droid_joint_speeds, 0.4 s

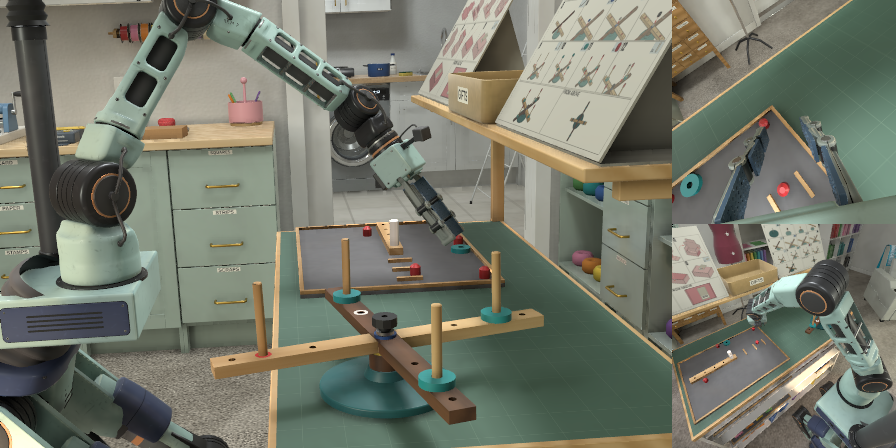R joints -44 31 -32 102 -26 26 -111, 642 90 857, 55 -28 -79, -46 -89 0, 52. Torso joints 200. Base. Camera 336 -1324 1204, 7 97 -22, 100 -8 -4

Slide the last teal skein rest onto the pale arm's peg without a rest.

[-0.12, 0.28, 0.11, -0.29, 0.03, -0.15, -0.14, 0.62, 0.000, 0.000, 0.000, 0.000]
